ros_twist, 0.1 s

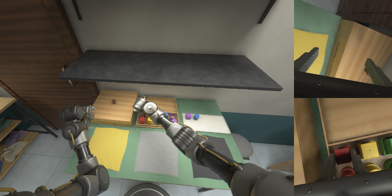R 638 32 832, 41 -4 -91, -8 -100 0, 34. L 540 355 902, 48 0 -88, 88 0 48, 110. Base. Head 0 46. Camera 131 0 1515, 70 0 -72, 0 -100 0

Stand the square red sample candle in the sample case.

right_twist: {linear: {x: 0.000, y: 0.000, z: 0.000}, angular: {x: 0.00, y: 0.00, z: 0.00}}
right_gripper: {position: 0.043}
left_twist: {linear: {x: 0.000, y: 0.000, z: 0.000}, angular: {x: 0.00, y: 0.00, z: 0.00}}
left_gripper: {position: 0.110}
cmd_vel: {linear: {x: 0.000, y: 0.000}, angular: {z: 0.00}}
head: {pan: 0.00, tilt: 0.00}
